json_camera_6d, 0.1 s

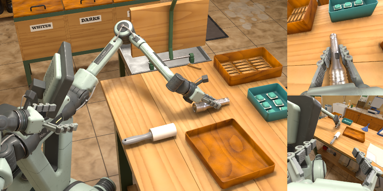R -253 70 1488, 69 -3 72, 65 46 -60, 116. L 305 31 1983, 73 34 59, 37 53 -76, 29. Camera 1205, -4 -82 -58
{"right": {"position": [-0.253, 0.070, 1.488], "rotation": [0.313, -0.888, -0.336, 0.653, 0.458, -0.604], "gripper": 0.116}, "left": {"position": [0.305, 0.031, 1.983], "rotation": [0.570, -0.780, -0.259, 0.374, 0.527, -0.763], "gripper": 0.029}}

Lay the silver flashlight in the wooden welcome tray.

{"right": {"position": [-0.253, 0.070, 1.488], "rotation": [0.313, -0.888, -0.336, 0.653, 0.458, -0.603], "gripper": 0.116}, "left": {"position": [0.305, 0.031, 1.982], "rotation": [0.569, -0.780, -0.260, 0.373, 0.527, -0.764], "gripper": 0.019}}
